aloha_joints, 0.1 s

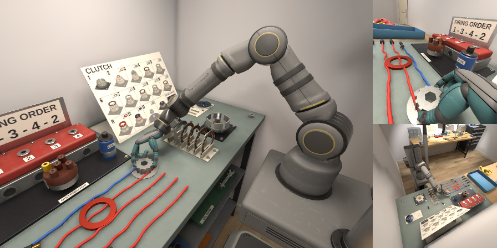R joints 10 39 23 102 59 36 -67, 485 222 25, -34 46 -82, 81 59 -1, 33, tips 13 8 105, 13 71 106, 5 37 63. Torso joints 493. Base. Camera 121 536 452, 48 -72 -51, -82 -57 3
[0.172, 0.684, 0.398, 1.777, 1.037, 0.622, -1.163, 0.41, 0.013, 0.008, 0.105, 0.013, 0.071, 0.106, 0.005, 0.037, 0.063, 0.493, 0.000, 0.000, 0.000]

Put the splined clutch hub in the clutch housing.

[0.172, 0.684, 0.398, 1.777, 1.037, 0.622, -1.163, 0.21, 0.013, 0.017, 0.104, 0.014, 0.062, 0.105, 0.005, 0.037, 0.060, 0.493, 0.000, 0.000, 0.000]
